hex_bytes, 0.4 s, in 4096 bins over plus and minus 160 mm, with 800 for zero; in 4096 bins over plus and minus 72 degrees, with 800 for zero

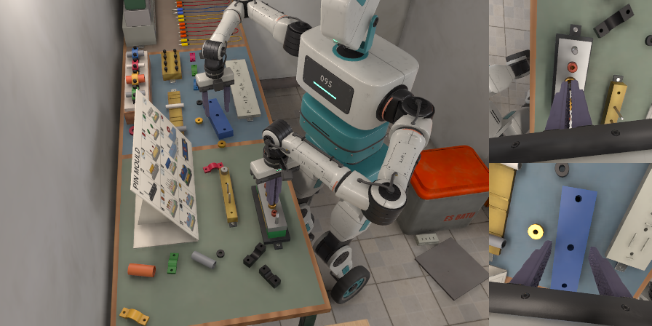R -103 1056 1266, 0 100 0, 93 0 36, 66. L 83 1006 803, 0 100 0, -91 0 -41, 5. Base. Camera 1110, 0 73 69, 100 0 0

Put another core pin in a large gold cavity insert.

8008008008008008007CB806805869800800800D88800800800
